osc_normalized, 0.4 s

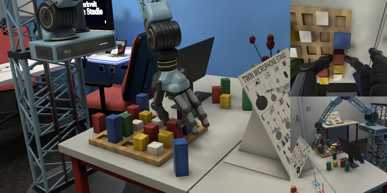R 766 -86 886, 4 5 -100, 100 8 4, 29, tips 0 -28 175, 30 99 175, 0 25 177, -30 95 176. Camera 1394 -863 1302, -66 68 -31, 73 67 -7

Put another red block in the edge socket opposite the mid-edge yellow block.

[0.017, 0.018, -0.032, -0.055, 0.051, -0.001, 0.81, 0.000, 0.000, 0.000, 0.000, 0.000, 0.000, 0.000, 0.000, 0.000, 0.000, 0.000, 0.000]
